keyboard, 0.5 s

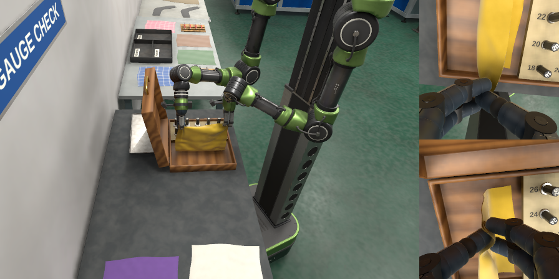R -67 837 1025, 0 100 0, -12 0 99, 0, tips 0 -6 143, 12 5 145, -12 7 145. L 134 815 1044, 0 100 1, -12 -1 99, 0, tips 0 -5 141, 12 -6 145, -12 -14 144. Base. Camera 1015, 5 66 75, 100 -7 0

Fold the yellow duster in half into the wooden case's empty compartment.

R> d3 f26 s26 L> d3 f26 s27
